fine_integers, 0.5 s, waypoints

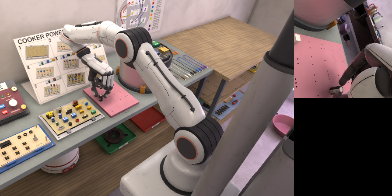R 607 -46 38, -30 24 -92, -74 -66 7, 9, tips 21 45 177, 22 88 178, 9 62 106, -14 57 94, -30 55 85. Base. Camera -111 488 780, 49 -60 -64, -69 -71 15
60721,-4602,3776,-27207,12404,5749,922,2133,4471,17657,2193,8826,17784,907,6221,10551,-1382,5680,9393,-3004,5544,8457,0,0,0

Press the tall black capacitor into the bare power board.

60705,-4638,3589,-27209,12402,5707,135,2143,5071,17660,2173,8435,17783,901,6207,10546,-1388,5682,9338,-3046,5521,8461,0,-1,1
